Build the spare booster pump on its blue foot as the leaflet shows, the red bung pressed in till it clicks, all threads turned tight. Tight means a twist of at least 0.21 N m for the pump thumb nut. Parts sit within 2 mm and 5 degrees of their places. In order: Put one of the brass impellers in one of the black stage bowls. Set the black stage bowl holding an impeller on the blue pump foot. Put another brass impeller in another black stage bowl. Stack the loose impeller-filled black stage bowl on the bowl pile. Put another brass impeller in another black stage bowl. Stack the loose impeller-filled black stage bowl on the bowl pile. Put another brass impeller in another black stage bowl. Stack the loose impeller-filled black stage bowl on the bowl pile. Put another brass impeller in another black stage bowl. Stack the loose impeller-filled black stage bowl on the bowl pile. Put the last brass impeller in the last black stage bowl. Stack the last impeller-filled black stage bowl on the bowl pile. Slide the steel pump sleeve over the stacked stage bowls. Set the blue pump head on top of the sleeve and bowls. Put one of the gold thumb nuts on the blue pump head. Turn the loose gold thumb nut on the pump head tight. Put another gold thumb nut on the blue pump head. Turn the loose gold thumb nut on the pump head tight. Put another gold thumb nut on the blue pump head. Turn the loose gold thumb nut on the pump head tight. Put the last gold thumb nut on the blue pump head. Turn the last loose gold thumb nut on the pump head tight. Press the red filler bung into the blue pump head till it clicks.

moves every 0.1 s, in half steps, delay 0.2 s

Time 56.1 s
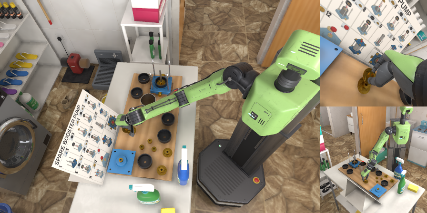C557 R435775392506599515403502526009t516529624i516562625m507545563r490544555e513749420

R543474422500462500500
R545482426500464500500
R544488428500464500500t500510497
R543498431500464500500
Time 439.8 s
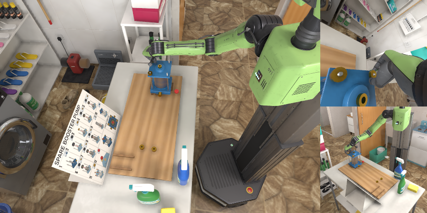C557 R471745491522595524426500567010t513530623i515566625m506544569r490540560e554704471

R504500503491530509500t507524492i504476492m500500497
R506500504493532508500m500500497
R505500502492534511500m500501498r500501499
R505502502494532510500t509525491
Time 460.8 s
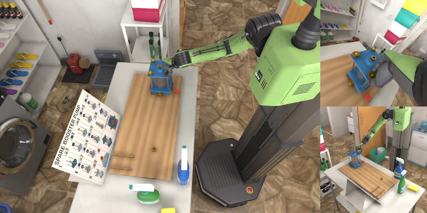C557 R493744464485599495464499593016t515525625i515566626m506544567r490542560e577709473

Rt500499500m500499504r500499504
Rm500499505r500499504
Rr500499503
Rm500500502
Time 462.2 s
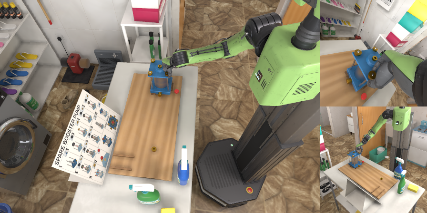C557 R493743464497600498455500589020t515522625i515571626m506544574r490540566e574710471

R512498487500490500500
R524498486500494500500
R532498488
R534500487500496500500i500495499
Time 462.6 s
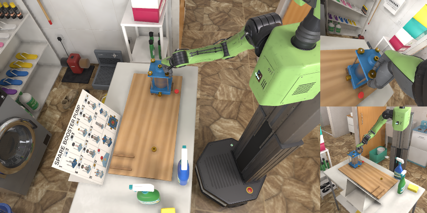C557 R494743463500600500448500585021t515522625i515572626m506544574r490540566e575710471

R528500484500492500500i501492499
R517500480500486500500i501491499
R504500478500484500500i501491499
R489500479500484500500i501492499
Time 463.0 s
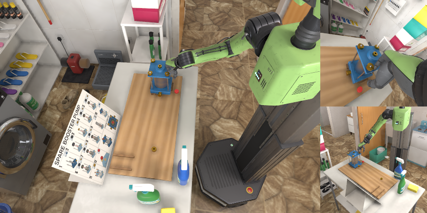C557 R501743461500600500445500583023t515522625i514576626m506544574r490540566e580709473

R478500482500484500500
R470500489500488500500
R464502496i501503501
R466504504498500501500i500507502
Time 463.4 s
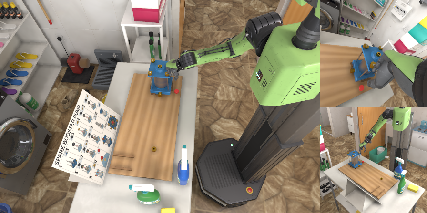C557 R500743457501600500436500576017t515522625i515564624m506544574r490540566e581710472

R472504512500506500500i499510502
R484502517500510500500i499512502
R496502522500514500500i498513502
R509502522500516500500i498512501
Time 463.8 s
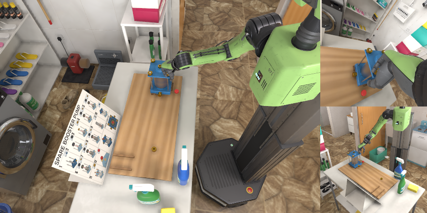C557 R494743457500600500435500576016t515522625i517562624m506544574r490540566e576712469

R522502520500518500500
R531502513500514500500i498503500
R533500503500508500500i498498500
R530498494500500500500i499495500
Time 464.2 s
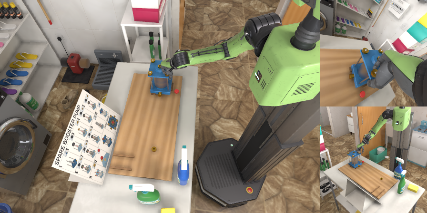C557 R494743461500600500443500582024t515522625i515578626m506544574r490540566e575711470

R525498487500494500500i500492500
R514500484500488500500i501492500
R504502482500484500500i501490499
R491500482500484500500i502492499
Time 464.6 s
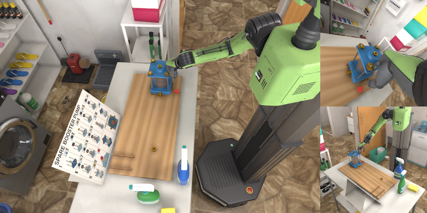C557 R501743460500600500444500583024t515522625i513579626m506544574r490540566e580709473

R480500483500486500500
R466500486500488500500
R460502491
R463504503500500500500i500507502
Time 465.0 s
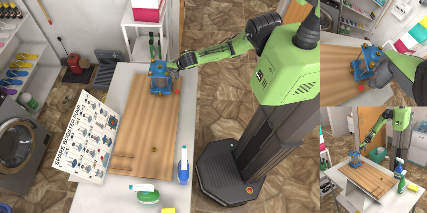C557 R501743458500600500436500577018t515522625i515566624m506544574r490540566e581710472

R473504514500506500500i499510502
R485502519500510500500i499512502
R497502521500514500500i498512501
R511502521500516500500i498510501
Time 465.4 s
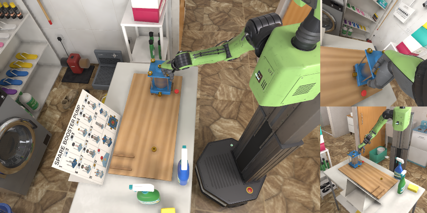C557 R493743457500600500435500576016t515522625i516564624m506544574r490540566e576712469

R521502519500518500500i498508501
R530502514500514500500i498502500
R534502505502508499500i499497500
R533500494501502497500i499494499
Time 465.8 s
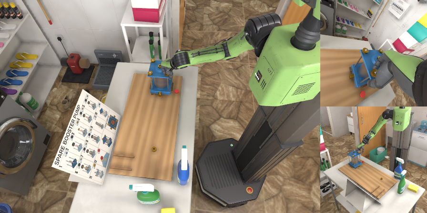C557 R494744461500600500443500582024t515522625i515579626m506544574r490540566e576711471

R527498486500494500500i500492499
R513500482500488500500i501492499
R502500481500484500500i501492499
R489500483500484500500
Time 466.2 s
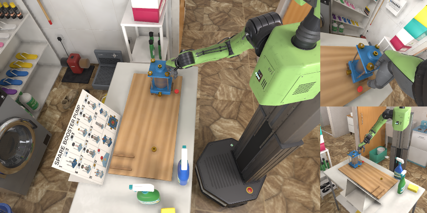C557 R501744460500600500443500582022t515522625i514575625m506544574r490540566e581709473

R478500484500484500500i501494500
R467502488500488500500
R462502492i500503501
R465504502500500500500i500508502
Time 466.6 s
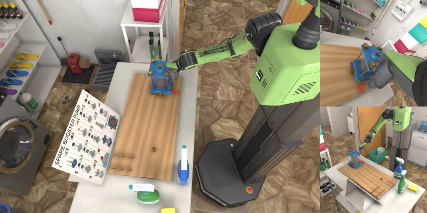C557 R500744458500600500435500576017t515522625i515566624m506544574r490540566e581710472

R472504512500506500500i500510502
R485504519500510500500i499512502
R497502521500514500500i499512502
R509502522500516500500i499510501
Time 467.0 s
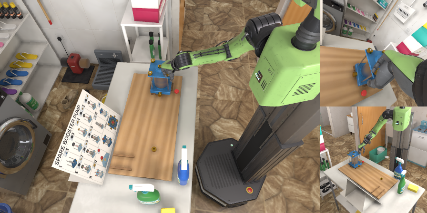C557 R494744457500600500434500575016t515522625i516564624m506544574r490540566e576712469

R522502520502518499500i498508500
R531502513502514499500
R533500503500508500500i498498500
R531500495500502500500i499494500
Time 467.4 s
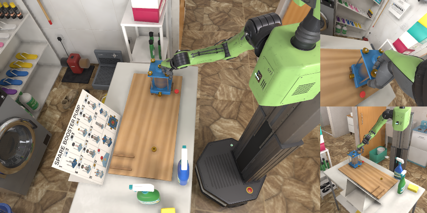C557 R495744461500600500443500582024t515522625i516580626m506544574r490540566e577710471

R528500488499494498500i499491500
R516500483500488500500i501491499
R502500481500484500500i501491499
R489500483500484500500i501492499
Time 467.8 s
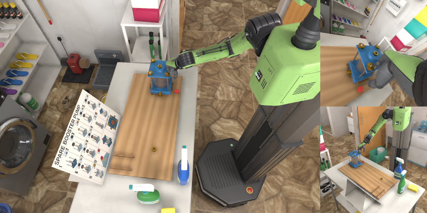C557 R501744460500600500443500582023t515522625i513577626m506544574r490540566e582709473

R478502484500486500500
R467502488500488500500i501499500
R463502494i500504501
R466504504500500500500i500508502
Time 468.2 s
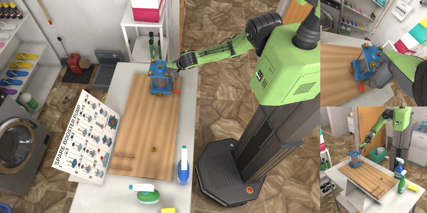C557 R500744457500600500434500575017t515522625i515564624m506544574r490540566e580711471

R472504512500506500500i499510502
R483502520500510500500i499513502
R496502522500514500500i498513502
R510502520500516500500i498511501
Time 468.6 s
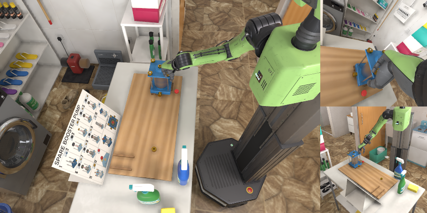C557 R494744457500600500434500575016t515522625i516563624m506544574r490540566e577712469

R522502518501518497500i498507500
R531502513501514497500
R534500505500508500500i499497500
R531498495500502500500i500494500
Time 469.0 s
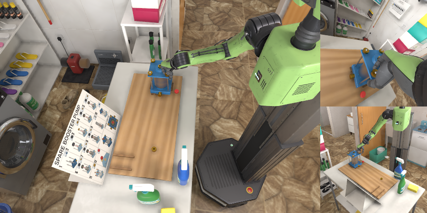C557 R494744460500600500442500582024t515522625i515579626m506544574r490540566e576711470

R521498492500498500500i500492500
R482502505500504500500i501491499
R448504522500512500500i501492499
R454502519i501495499
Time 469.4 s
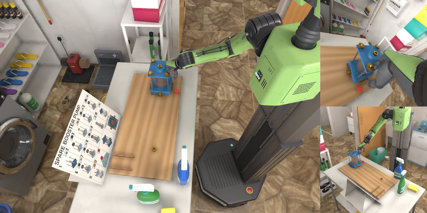C557 R500744461500600500445500583023t515522625i514576626m506544574r490540566e579710472

R477502507
Ri500499500
Ri500502501
hold
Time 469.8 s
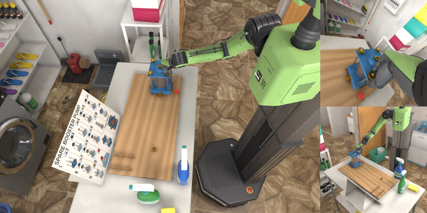C557 R493745464500600500449500586019t515522625i515569625m506544574r490540566e574710471

hold
hold
hold
R500500500
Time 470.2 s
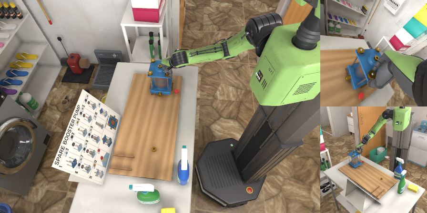C557 R493745464500600500449500586020t515522625i515572626m506544574r490540566e574710471

hold
hold
R497502499503496496500
R497502499504488494500
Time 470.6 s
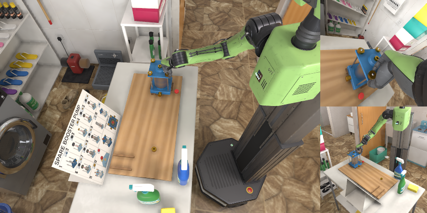C557 R493745464500600500449500586020t515522625i515571626m506544574r490540566e574710471

R499500498506480490500
R499502498508476489500
R498502496510472488500
R498502496510470488500
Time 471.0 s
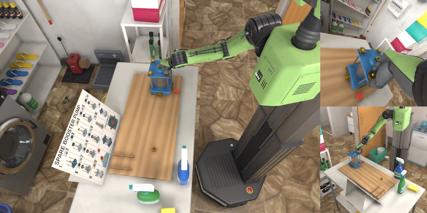C557 R493745464504600503442500581020t515522625i515572626m506544574r490540566e574710471

R498502496511468490500
R498502496511468490500
R498502496509472491500
R498502496508476494500
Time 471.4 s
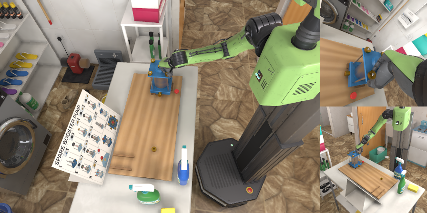C557 R493745464511598513423500564020t515522625i515571626m506544574r490540566e574710471

R500502496505482497500
R500502496504490498500
R499502498i501499499
hold
